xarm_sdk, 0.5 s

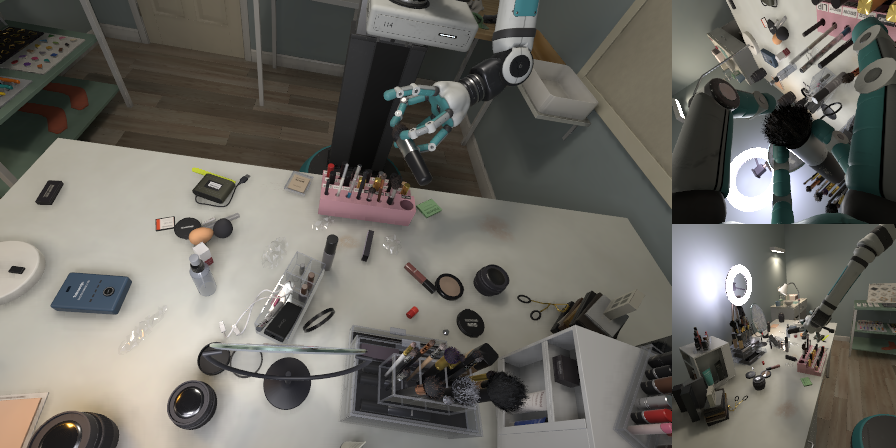R 620 -30 264, 38 -78 -50, 86 49 -11, 47, tips 0 -26 144, 89 -29 145, 23 26 146, -22 25 146, -89 -29 145. Base. Camera 1191 -197 661, -60 8 -80, -6 99 14
arm.set_servo_cartesian([620.5, -29.8, 263.7, -167.3, 59.1, 130.5])
arm.set_gripper_position(252)
arm.move_thumb(0.0, -26.0, 143.5)
arm.move_index(89.4, -28.9, 145.3)
arm.move_middle(23.2, 26.1, 145.8)
arm.move_ring(-22.2, 24.9, 145.6)
arm.move_little(-89.2, -28.9, 144.9)
base.move(0.0, 0.0, 0.0)

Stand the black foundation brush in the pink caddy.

arm.set_servo_cartesian([614.9, 30.6, 272.7, -110.3, 34.7, 197.7])
arm.set_gripper_position(173)
arm.move_thumb(0.0, -24.5, 142.3)
arm.move_index(89.3, -28.8, 145.4)
arm.move_middle(14.1, 23.6, 143.6)
arm.move_ring(-13.3, 22.2, 143.6)
arm.move_little(-89.6, -29.3, 144.5)
base.move(-0.1, -0.1, 0.0)
